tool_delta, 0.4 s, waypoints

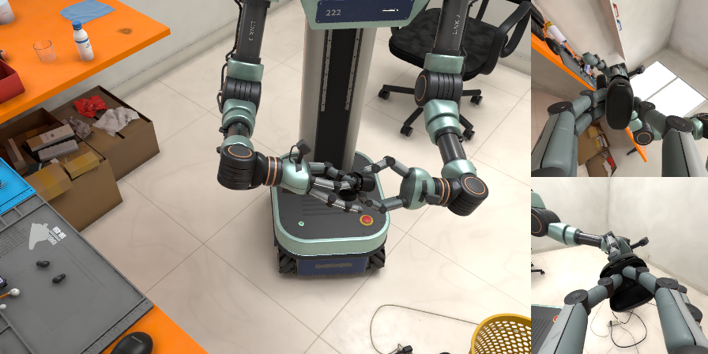R 162 738 663, 97 25 5, 10 -17 -98, 30, tips 0 -5 145, 12 12 147, -12 74 147. L 199 740 661, -97 -24 -5, 17 -79 60, 29, tips 0 23 145, 12 -23 146, -12 -23 146. Camera 885, -1 74 68, 100 1 0

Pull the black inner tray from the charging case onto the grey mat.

R488504448501488496486t500511494i499485494m500500500 L499501500501500500485t500477491i500520493m500521492
